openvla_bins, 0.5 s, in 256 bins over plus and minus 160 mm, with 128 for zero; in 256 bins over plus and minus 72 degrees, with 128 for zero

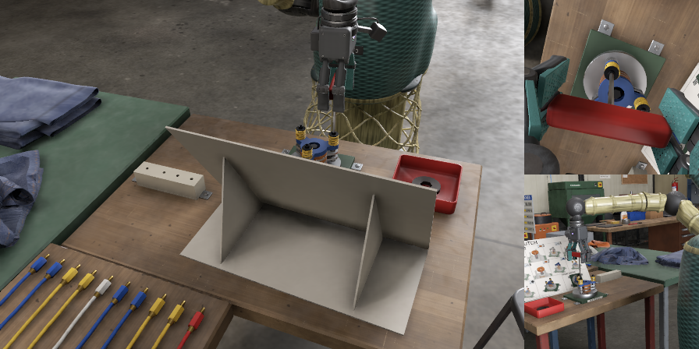R 148 -162 931, 7 78 62, -33 60 -73, 82. Camera 658, -7 -78 -62

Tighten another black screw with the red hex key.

127 129 127 133 185 174 165
